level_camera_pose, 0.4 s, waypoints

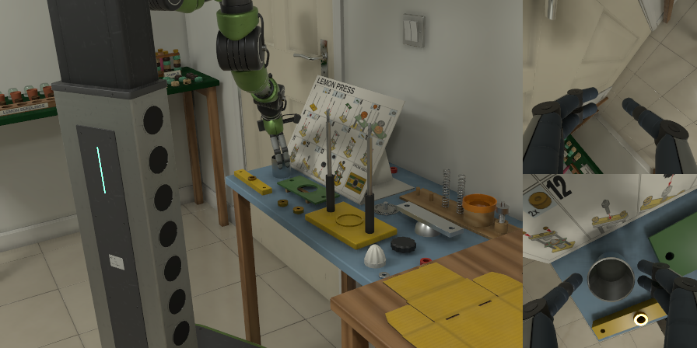R 16 676 1830, 15 99 2, 14 0 -99, 73, tips 0 -46 146, 12 44 147, -12 45 147. L -87 421 2225, 26 88 40, -48 48 -73, 32, tips 0 25 146, 12 -24 146, -12 -24 146. Base. Camera 732, -2 37 93, 100 7 0
R504669707515599502514500401073t500500500i500500500m500500500 L478605806526588540452548427032t500500500i500500500m500500500 B500500500

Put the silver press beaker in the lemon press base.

R504670707514599502513501401071t500504500i500496500m500496500 Lt500501499
